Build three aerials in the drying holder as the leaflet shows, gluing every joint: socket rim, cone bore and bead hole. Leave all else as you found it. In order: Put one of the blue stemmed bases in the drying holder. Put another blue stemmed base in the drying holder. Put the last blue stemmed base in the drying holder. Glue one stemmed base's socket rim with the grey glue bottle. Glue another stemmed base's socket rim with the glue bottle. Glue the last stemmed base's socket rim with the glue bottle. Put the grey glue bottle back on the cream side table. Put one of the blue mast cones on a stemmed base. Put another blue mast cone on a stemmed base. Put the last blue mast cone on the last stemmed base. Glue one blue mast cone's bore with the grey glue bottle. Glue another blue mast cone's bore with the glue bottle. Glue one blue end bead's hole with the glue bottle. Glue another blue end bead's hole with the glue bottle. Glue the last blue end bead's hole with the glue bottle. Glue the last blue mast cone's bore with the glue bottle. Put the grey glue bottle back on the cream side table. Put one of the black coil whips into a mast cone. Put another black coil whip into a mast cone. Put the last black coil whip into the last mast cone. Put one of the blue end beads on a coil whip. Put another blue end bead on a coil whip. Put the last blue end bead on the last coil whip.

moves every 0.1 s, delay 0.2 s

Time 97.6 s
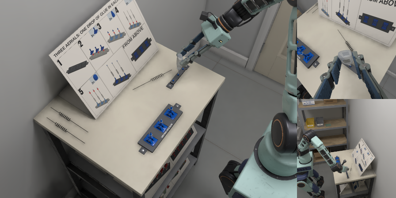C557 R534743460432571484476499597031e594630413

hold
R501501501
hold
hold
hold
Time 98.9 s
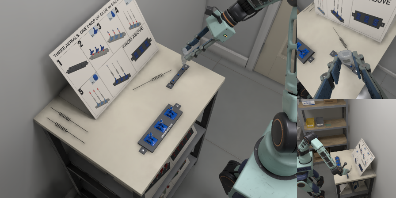C557 R536744464431571484476500597031e595632415

hold
hold
hold
hold
hold
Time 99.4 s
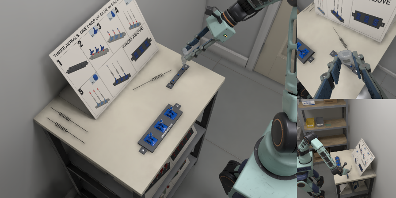C557 R536744464432571484476500597031e595632415

R500500500500500500492
hold
hold
hold
hold
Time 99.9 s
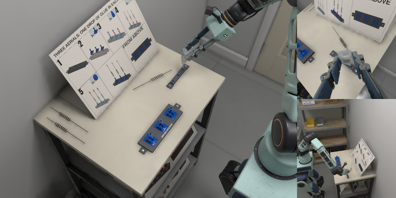C557 R536744464432571484476500597031e595632415

hold
R500500500500500500506
hold
hold
hold
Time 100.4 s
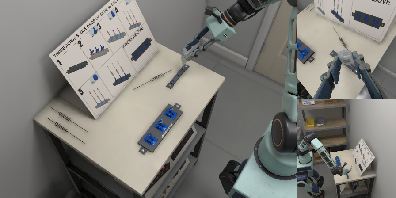C557 R536744464432571484476500597031e595632415

hold
hold
hold
R491496488
R484493477
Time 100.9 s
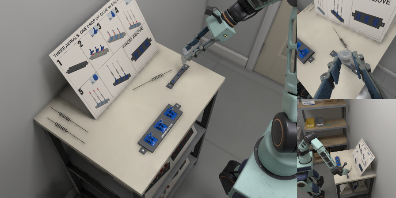C557 R536744464432571484476500597031e595632415

R486498480
R494505491
R498505498
hold
hold
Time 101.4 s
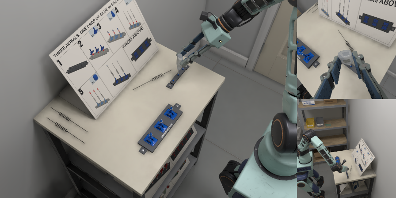C557 R531744457432571483476500597031e593629411

hold
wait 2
R500501500
hold
hold
R500500500500500500492
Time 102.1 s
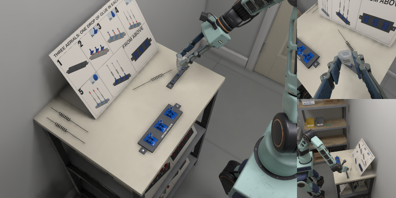C557 R531744457432571484476500597031e593629412

hold
hold
hold
hold
hold
R500500500500500500506
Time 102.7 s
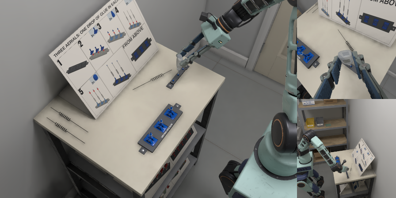C557 R531744457432571484476500597031e593629412

hold
hold
hold
hold
hold
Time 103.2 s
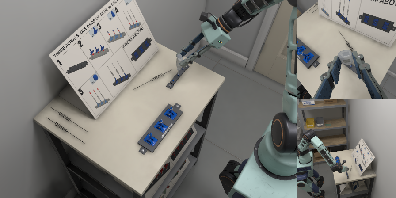C557 R531744457432571484476500597031e593629412

R491496488
R484493477
R487498481
R494504491
R498504498
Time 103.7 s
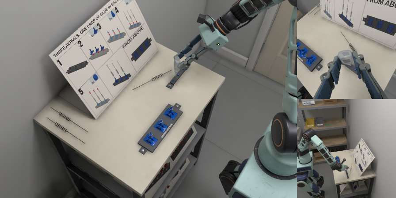C557 R527743451432571484476499597031e592626408

hold
hold
hold
hold
R500501500
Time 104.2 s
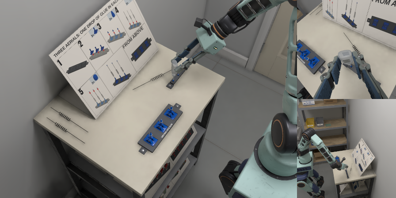C557 R526744449432571484476500597031e592626408

hold
hold
R500500500500500500492
hold
hold
hold
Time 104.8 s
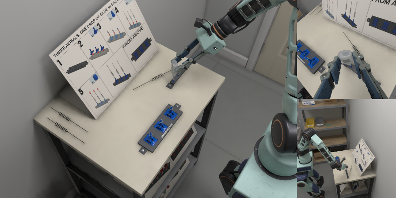C557 R526744449432571484476500597031e592626409

hold
hold
R500500500500500500506
hold
hold
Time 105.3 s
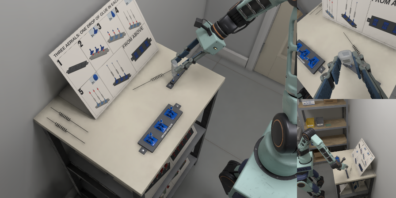C557 R526744449432571484476500597031e592626409

hold
R498491496500498500500
R496481489500496500500
R490476476500491500500
R485477463500487500500
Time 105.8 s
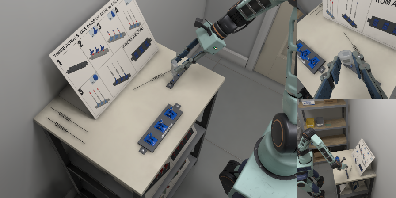C557 R525742448432571482474499597031e591624406

R481481455500483499500
R480484450500481500500
R479489449499481500500
R479493448499481500500
R479496448499481500500
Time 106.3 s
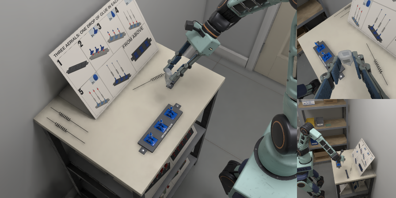C557 R516731426440572465449499586031e586618395

R478498447499480501500
R478497447499481501500
R480496450500482501500
R485499461500486501500
R490504475499491500500
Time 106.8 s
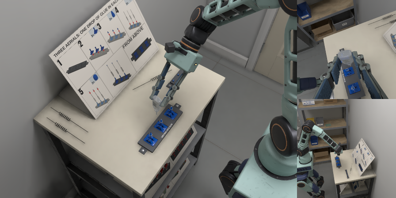C557 R505729397456571445421500562031e579617391

R495506488499496500500
R499505497
R500503500
R500501501500500500500
hold
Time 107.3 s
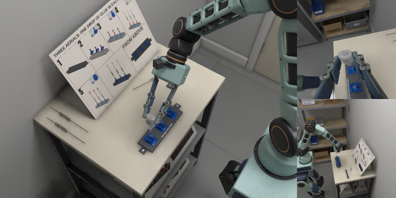C557 R501731387463571440415500552031e576618393

hold
R500502500
R500504501
R500504501
hold
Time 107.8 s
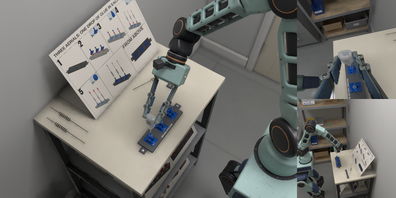C557 R501732387463571440414500552031e575619393

hold
R500499499500500500492
hold
R500500500
hold
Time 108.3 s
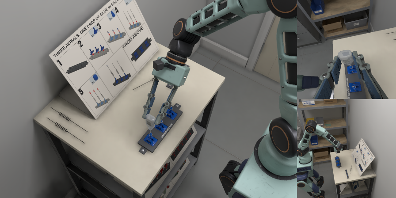C557 R501732387463571440414500552031e575619394

R500500500500500500506
hold
R500500500
hold
hold
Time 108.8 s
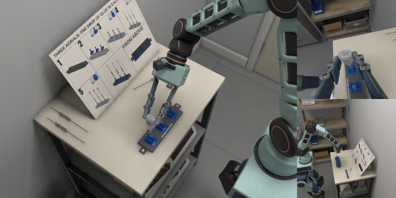C557 R501732387463571440414500552031e575619394

R498491499503500498500
R494482497506500496500
R487479493513500491500
R480484492520501486500
R476494491524501484500
R475504490525501484500
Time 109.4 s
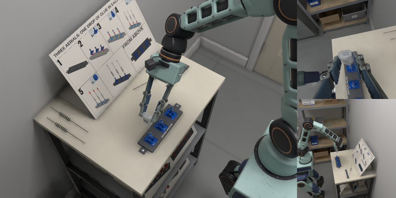C557 R496725385473585455415501553031e574613379

R475515490525501484500
R475524490525502484500
R475531490525502484500
R474535491526501483500
R475538491526501483500
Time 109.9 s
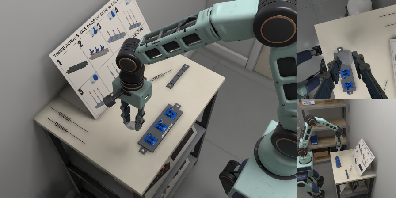C557 R482734379503600500417502555031e554617370

R475539490526501484500
R476536490526501484500
R477534491525501484500
R480532492522500485500
R485529493518500488500
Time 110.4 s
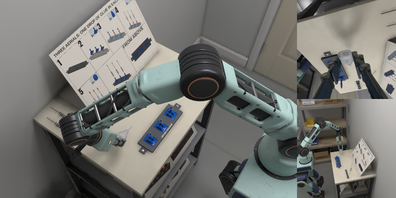C557 R468753373533583544419502558031e518647351

R493524496510500494500
R499518500503500498500
R502510502
R501507501
hold
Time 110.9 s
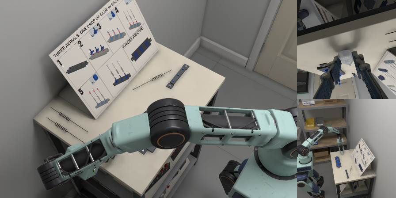C557 R463764372542570557419501558031e508669343

hold
R500500500
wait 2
R500501500
R500503500
R500503500
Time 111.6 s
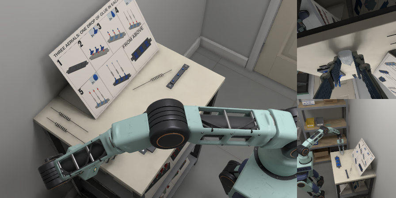C557 R463765372542571557419501558031e508669343

hold
hold
R500501500500500500518
hold
hold
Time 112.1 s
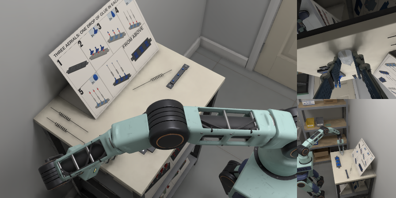C557 R463765372542571557419501558034e508670343

hold
hold
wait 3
R500489500
R497477503500498500480
R485472513499488500500
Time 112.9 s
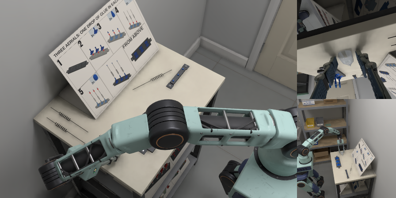C557 R463764372542571557419501558050e508669343

R472473524498478500500
R464480531498472500500
R459488534499469500500
R457495535498467500500
R457500535498466500500
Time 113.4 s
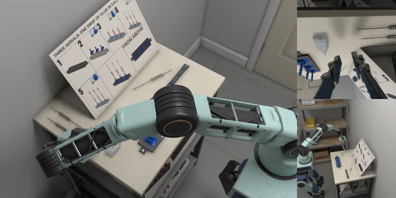C557 R448752385516572567402502521030e512658346

R457504535498466501500
R457506534498466501500
R457506534497466501500
R459505533497467501500
R465506529498472501500
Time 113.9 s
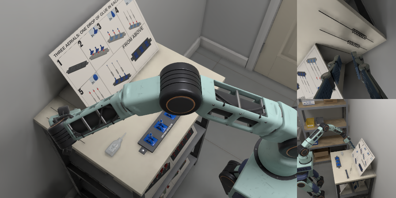C557 R424753404475575561409502460030e515653359

R473509521498478501500
R484513511499488501500
R495514504
R499509500500499501500
hold
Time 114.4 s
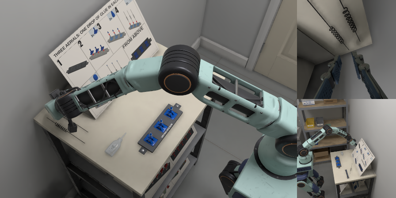C557 R412758413457576549426501433030e515657371

hold
hold
R500509499500500500487
R500516499
R500515500
